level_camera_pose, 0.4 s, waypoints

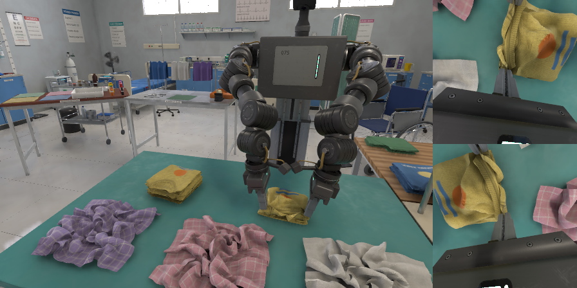R 146 455 628, 20 98 -6, -35 1 -94, 2. L 274 456 593, -20 98 6, 35 2 94, 2. Base. Camera 1277, 0 37 93, 100 0 0
R536614407520598494465501406002 L569614398480598506535502594002 B500500500

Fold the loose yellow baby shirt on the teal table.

R536615405519598492465499406000 L568615397479598503534504594000
